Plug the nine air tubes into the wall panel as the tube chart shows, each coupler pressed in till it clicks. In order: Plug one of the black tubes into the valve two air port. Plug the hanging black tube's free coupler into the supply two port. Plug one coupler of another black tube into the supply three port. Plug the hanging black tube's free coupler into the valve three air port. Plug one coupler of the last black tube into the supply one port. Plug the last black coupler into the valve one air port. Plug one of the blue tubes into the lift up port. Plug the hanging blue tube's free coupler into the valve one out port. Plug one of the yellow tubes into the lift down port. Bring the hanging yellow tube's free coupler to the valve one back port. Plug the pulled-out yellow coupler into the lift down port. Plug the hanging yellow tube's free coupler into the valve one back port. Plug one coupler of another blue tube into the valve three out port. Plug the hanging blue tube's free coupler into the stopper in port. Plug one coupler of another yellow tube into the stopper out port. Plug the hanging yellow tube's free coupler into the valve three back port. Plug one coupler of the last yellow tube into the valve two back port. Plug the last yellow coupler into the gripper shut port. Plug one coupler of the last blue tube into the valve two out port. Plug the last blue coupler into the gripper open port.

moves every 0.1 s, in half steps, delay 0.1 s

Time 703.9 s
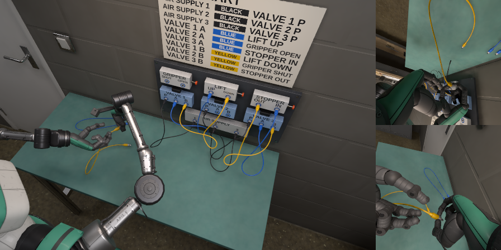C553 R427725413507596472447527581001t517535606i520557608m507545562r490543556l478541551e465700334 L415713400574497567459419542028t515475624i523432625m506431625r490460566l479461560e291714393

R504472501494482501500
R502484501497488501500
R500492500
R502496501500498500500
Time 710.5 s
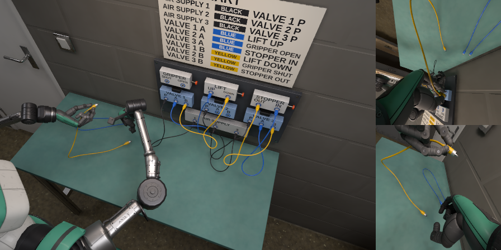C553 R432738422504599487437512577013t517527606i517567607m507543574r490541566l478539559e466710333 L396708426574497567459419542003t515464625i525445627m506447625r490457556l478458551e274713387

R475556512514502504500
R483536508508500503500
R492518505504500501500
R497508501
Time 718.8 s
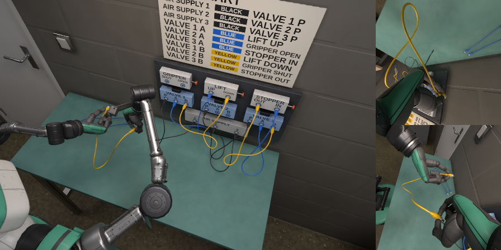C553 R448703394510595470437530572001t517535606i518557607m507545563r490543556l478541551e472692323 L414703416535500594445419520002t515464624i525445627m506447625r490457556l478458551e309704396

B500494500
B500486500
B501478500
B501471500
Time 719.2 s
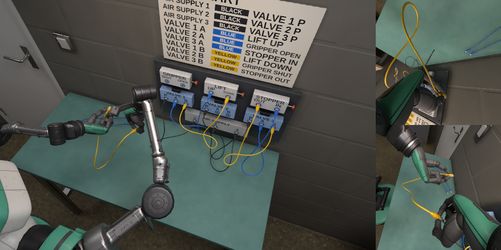C553 R451703393511595470437530572001t517535606i518557607m507545563r490543556l478541551e475692322 L417703416535500594444420520002t515464624i525445627m506447625r490457556l478458551e311704395

Rt502508497i502492495 B501464500
B501458501
B502452501
B502447500
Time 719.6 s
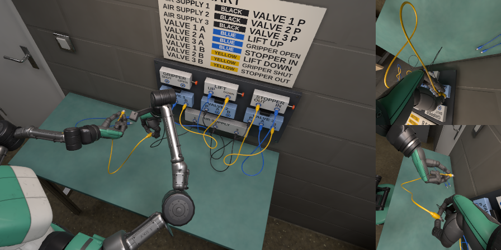C553 R467703388510595470437530572001t518535606i519557607m507545563r490543556l478541551e489692317 L432703410535500594444419520002t515464624i525445627m506447625r490457556l478458551e325704390

B502442500
B502439500
B502437500
B502435500
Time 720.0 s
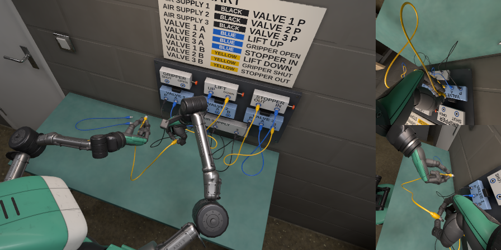C553 R488703381510595470437530572001t518535606i519557607m507545563r490543556l478541551e512692310 L453704403535500594444419520002t515464624i525445627m506447625r490457556l478458551e348704382

B502434501
B502435501
B502437500
B502439500
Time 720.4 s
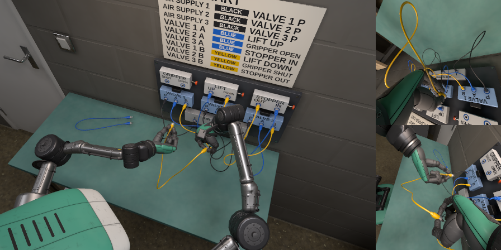C553 R517703371510595470437530572001t518535606i519557607m507545563r490543556l478541551e538692301 L483703393535500594445419520002t515464624i525445627m506447625r490457556l478458551e375704373

B502442500
B502447500
B502452500
B501458501
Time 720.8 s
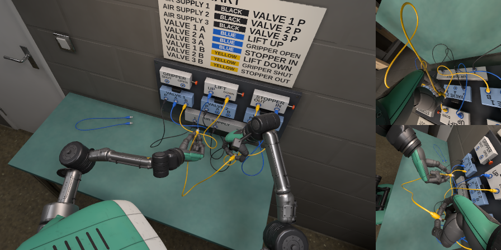C553 R538703364510595470437529572001t518535606i519557607m507545563r490543556l478541551e562692293 L504703387535500594445419520002t515464624i525445627m506447625r490457556l478458551e398704366

B501464501
B501471500
B501478500
B500486500
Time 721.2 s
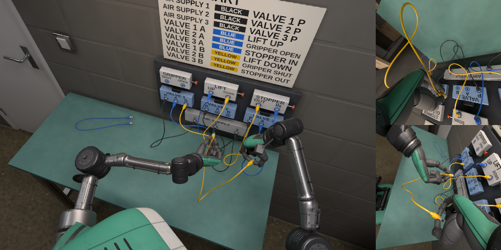C553 R554703359510595470437529572001t518535606i519557607m507545563r490543556l478541551e577692288 L520703381534500594445419520002t515464624i525445627m506447625r490457556l478458551e413704361

hold
hold
hold
hold
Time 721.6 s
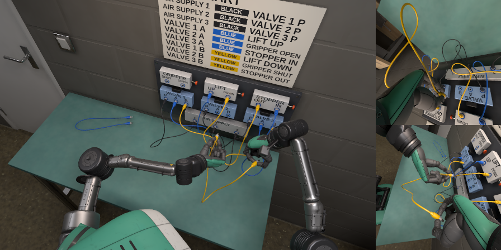C553 R556703358510595470437530572001t518535606i519557607m507545563r490543556l478541551e580692287 L521703381534500594444419520002t515464624i525445627m506447625r490457556l478458551e417704359

hold
hold
hold
hold
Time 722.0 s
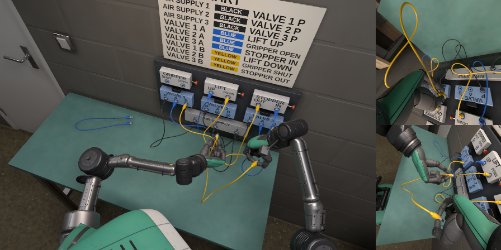C553 R556703358510595470437530572001t518535606i519557607m507545563r490543556l478541551e580692287 L521704381535500594445419520002t515464624i525445627m506447625r490457556l478458551e417704359

hold
hold
hold
hold
hold
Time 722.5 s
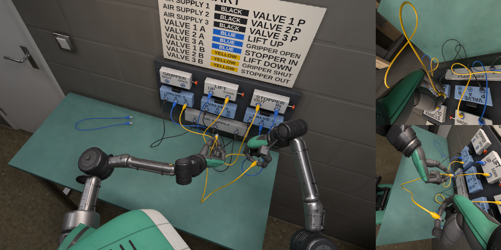C553 R556703358510595470437530572001t518535606i519557607m507545563r490543556l478541551e580692287 L521703381535500594444419520002t515464624i525445627m506447625r490457556l478458551e416704360

hold
hold
hold
R501530498 L509522515
R504564498 L519548534
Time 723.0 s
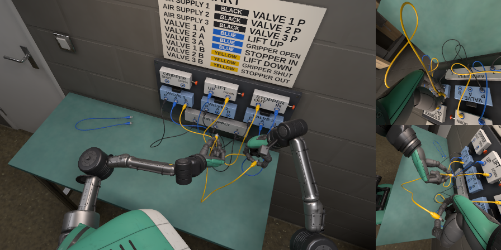C553 R556703358510595470437530572001t518535606i519557607m507545563r490543556l478541551e580692287 L521703381535500594444419520002t515464624i525445627m506447625r490457556l478458551e416704360

R507584497 L529564550
R506580499t501509496i500493497 L534564561t501488497i497509497m500505498
R503550499 L535546575t501487496i497510497m500506497
L532524583502502501500
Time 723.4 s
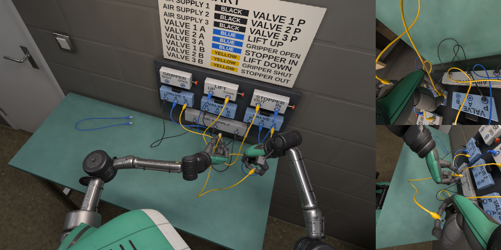C553 R557718358511595470437530572001t518535606i519557607m507545563r490543556l478541551e584700283 L527715391534500594444419520002t515464624i525445627m506447625r490457556l478458551e419710359

L525506571t501487496i497511496
R498498499 L518500550500502500500
L511498531
L506498516t501488496i497509496m499506497
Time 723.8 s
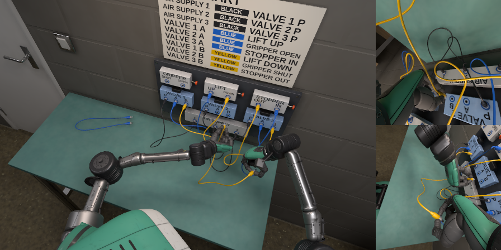C553 R557720358511595470437530572001t518535606i518557607m507545563r490543556l478541551e584701283 L533719405535500594445419520002t515464625i526446627m507447626r490457556l478458551e424712359

Lt500490497i497508497m499505498
hold
hold
hold
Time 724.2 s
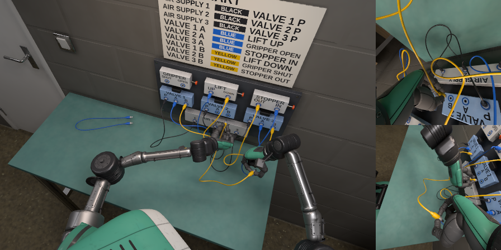C553 R557720358510595470437530572001t518535606i518557607m507545563r490543556l478541551e584701283 L534719408535500594445419521002t515464625i525445627m506447626r490457556l478458551e425711359

hold
hold
hold
hold
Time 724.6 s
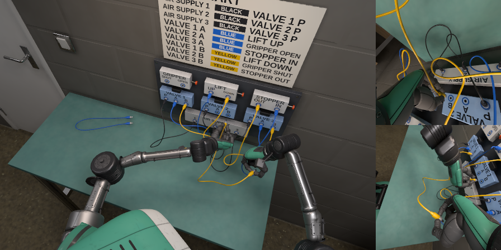C553 R557720358510595470437530572001t518535606i518557607m507545563r490543556l478541551e584701283 L534719408535500594445419521002t515464625i525445627m506447626r490457556l478458551e425711359

hold
hold
hold
hold
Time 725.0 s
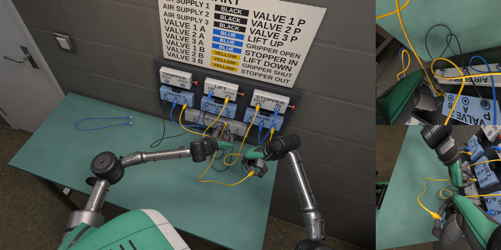C553 R557720358510595470437530572001t518535606i518557607m507545563r490543556l478541551e584701283 L534719408535500594445419521002t515464625i525445627m506448626r490457556l478458551e425711359

hold
hold
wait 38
Rt500508495i502492496
hold
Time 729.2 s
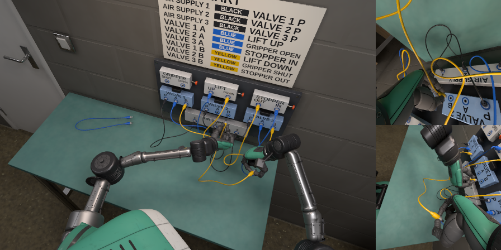C553 R557720358510595470437530572001t518535606i518557607m507545563r490543556l478541551e584701283 L534718408535500594445419521002t515464625i525445627m506448626r490457556l478458551e425711359

hold
hold
hold
hold
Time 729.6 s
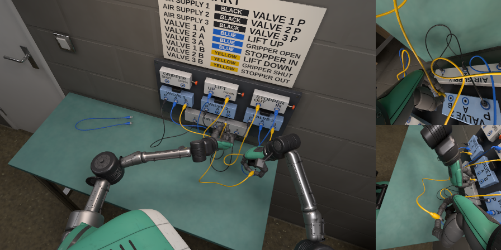C553 R557720358510595470437530572001t517535606i520557607m507545563r490543556l478541551e584701283 L534718408535500594445419521002t515464625i525445627m506448626r490457556l478458551e425711359

hold
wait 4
L500498522497502501500t501488496i497510497m500505497
L503496540494502501500t502486496m500506497
L506496535496502502500
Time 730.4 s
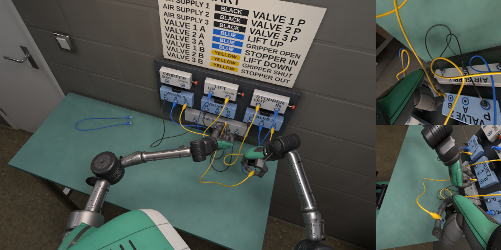C553 R557720358510595470437530572001t517535606i520557607m507545563r490543556l478541551e584701283 L534718409535501594445419521002t515464625i525445627m506448626r490457556l478458551e425711359

L509500515t501486495
L510502507i497511496m500507497
L509500508
L506500509
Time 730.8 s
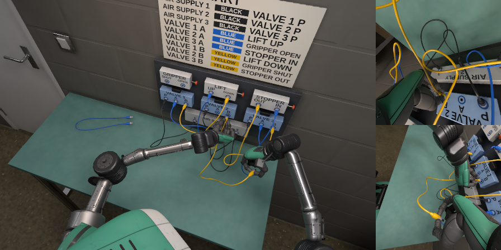C553 R557720358510595470437530572001t517535606i520557607m507545563r490543556l478541551e584701283 L535718414536503593446419523002t515463625i526445627m506447626r490457556l478458551e427710359

L503498509
L500498507t501485495
Lt501483494i495511496m499507496
R500500500 L498500506t502481494i495512496m499508496
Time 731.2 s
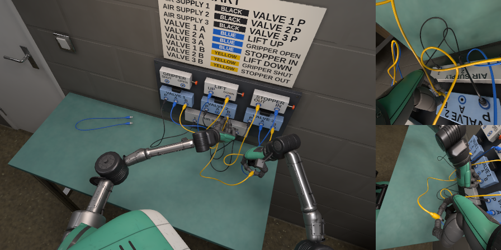C553 R557720358510595470437530572001t517535606i520557607m507545563r490543556l478541551e584701283 L537718415536503593446419523001t515464624i526446627m507448626r490457556l478458551e429710358

Lt502481493i495513495m499509495
Rt502508497 Lt502481493
hold
hold
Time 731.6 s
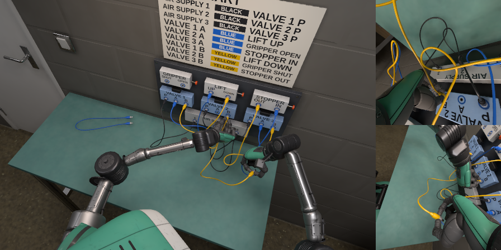C553 R557720358510595470437530572001t518535606i520557607m507545563r490543556l478541551e584701283 L537718416536503593446419523001t515463625i525446627m506448625r490457556l478458551e429710358

hold
hold
hold
hold
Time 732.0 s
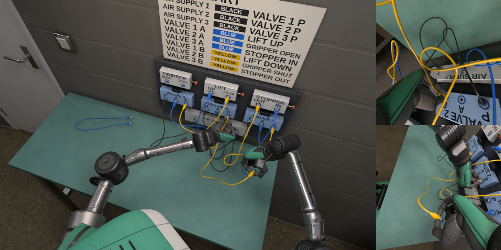C553 R557720358510595470437530572001t518535606i520557607m507545563r490543556l478541551e584701283 L537719416536503593446419523001t515463625i525446627m506448625r490457556l478458551e429710358

L499498502
L497498501t501487495i497508497m500504497r500501502l500501501
L497498498t500497498i499498499m500496499r500502506l501502505
L495498497503498499500t500505500i499494499m500490500r500501506
L494498491504498498500t500506500i500493499m500490500r500501504l501501506
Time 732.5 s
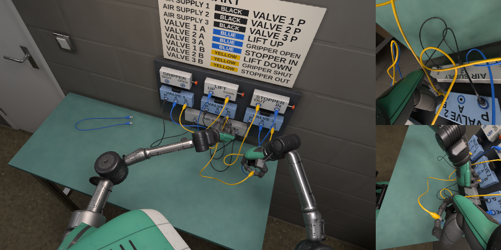C553 R557720358510595470437530572001t518535606i520557607m507545563r490543556l478541551e584701283 L536718416536503593446419523002t515463624i525444627m506447625r490458558l478459553e428710358

L494498487504498498500t500507501i499494499m501492501r500500502l500501504
Lt500503500i499497499m500497500r500500502
Li499500499m501500500r500500502l500500502
Lm500501500r500500502
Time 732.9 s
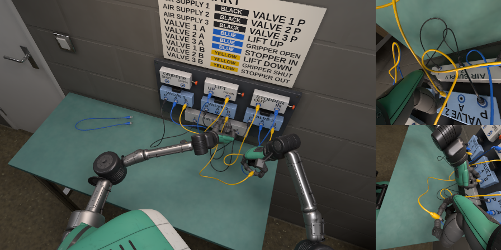C553 R557720358510595470437530572001t518535606i520557607m507545563r490543556l478541551e584701283 L535718414535500594445419520017t515469624i524436626m506437625r490459563l478461559e427711359

Li500501500
Lr500501501
Lr500501501
Lt500498500i500502500m500503500
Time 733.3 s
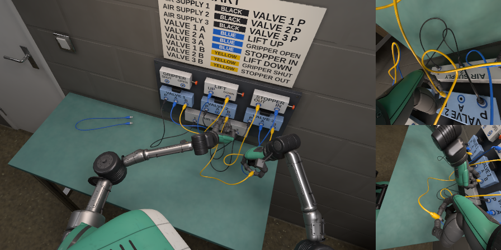C553 R557720358510595470437530572001t518535606i520557607m507545563r490543556l478541551e584701283 L535718414535500594445419520016t515469624i524437625m506437625r490459565l478461560e427711359

Lt500496500i500504500m500505500
Li500504500m500505500
Lt500496500i500504500m500505500
Lt500497500i500499500m500505500
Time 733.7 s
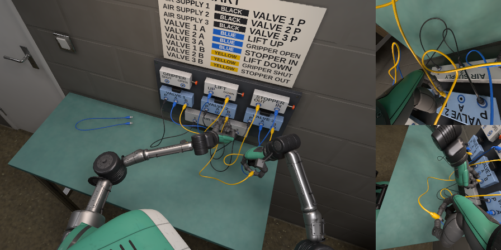C553 R557720358510595470437530572001t518535606i520557607m507545563r490543556l478541551e584701283 L535718414535500594445419521009t515466624i524440625m506442625r490460566l478461560e427711359

Lt500497500m500505500
Lt500497500m500505500
Lt500496500
hold
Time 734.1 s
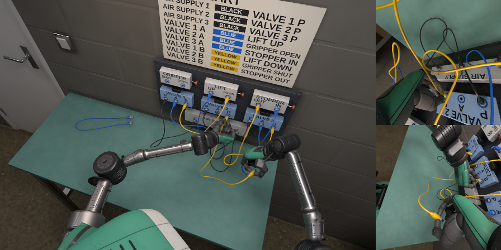C553 R557720358510595470437530572001t518535606i520557607m507545563r490543556l478541551e584701283 L535718414535500594445419521003t515462624i524440625m506448626r490460566l478461560e427711359

Lt500496500
Lt500498499i500501500m500502499
Lt500494498i499504499m499504498r500500498l500500498
Lt500496498i499503499r500500497l501500497
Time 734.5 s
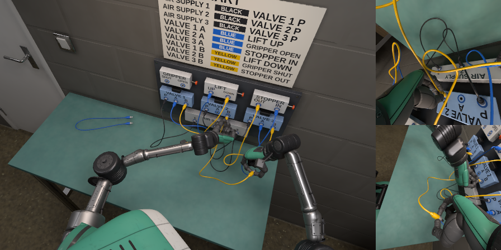C553 R557720358510595470437530572001t518535606i520557607m507545563r490543556l478541551e584701283 L535718414535500594445419520000t515459624i524439625m507449626r490460566l478461560e427711359

Li499503499r500500497
Lt500496499m500503499r500500497l501500497
L501500503r500500497
L501500506t500495499l500500498
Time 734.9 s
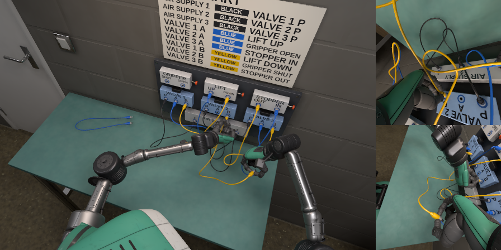C553 R557720358510595470437530572001t518535606i520557607m507545563r490543556l478541551e584701283 L535718414535500594445419520000t515459624i523441625m506451625r490460562l479461556e427711359

L501500506r500499498l500499498
Lt500494498i500503499m500503498
hold
Lr499499499
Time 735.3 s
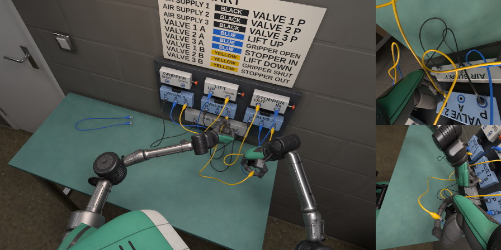C553 R557720358510595470437530572001t518535606i520557607m507545563r490543556l478541551e584701283 L535718414535500594445419520000t515459624i523441625m506451625r490459559l479460554e427711359

Lr499499500
L501498506
L502498508r500500501
L504498512
L506500516
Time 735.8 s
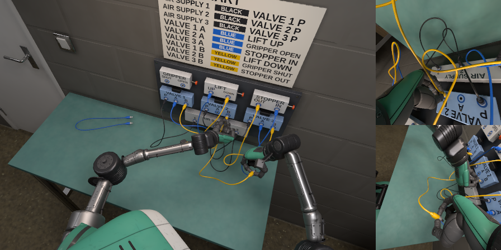C553 R557720358510595470437530572001t518535606i520557607m507545563r490543556l478541551e584701283 L535718414535500594445419521000t515459624i524441625m506451625r490459559l479460554e427711359

L507500519
L506500520
hold
L502502516
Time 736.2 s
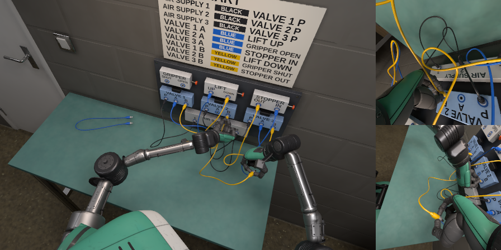C553 R557720357511595470437530572001t518535606i520557607m507545563r490543556l478541551e584701283 L536718415535500594445419521000t515459624i524441625m506451625r490459560l479460554e429711358

Rt502508496
hold
hold
L499500509
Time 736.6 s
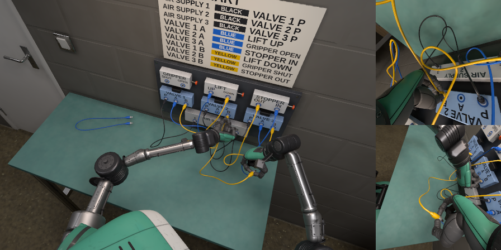C553 R557720357510595470437530572001t519535606i520557607m507545563r490543556l478541551e584701283 L536718416535500594445419521000t515459624i524441625m506451625r490459560l479460554e429711358

L496500502
L497500501
L497500498
Ll500500501
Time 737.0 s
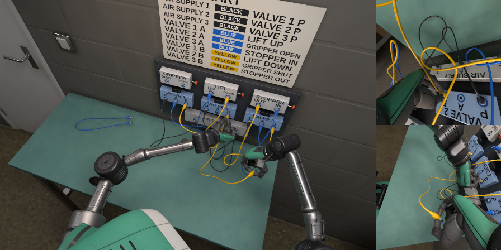C553 R557720358510595470437530572001t519535606i520557607m507545563r490543556l478541551e584701283 L536718415535500594445419521000t515459624i524441625m506451625r490459560l479460554e428711359

Lt501495498
Lt501494498
Lt501493497m500504498r500499498l500499498
hold
Lr500499497
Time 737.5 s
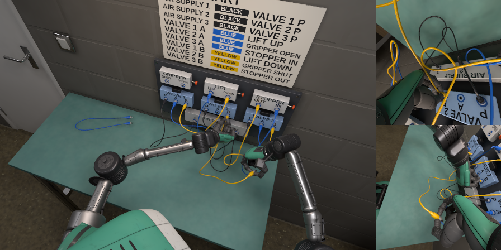C553 R557720358510595470437530572001t519535606i520557607m507545563r490543556l478541551e584701283 L536718415535500594445419520000t516458624i524441625m507451625r490458559l478459554e428711359

Lt500492497i499504499l500499498
Lt500491497m499505498r500499498
Lt501489496i499505498m499506497
Lt500490497i499505499m499505498
Lt500491497
Lt501490496m499505497
Lt500493498i500503499m499504498
hold
Lt500495499m500503499
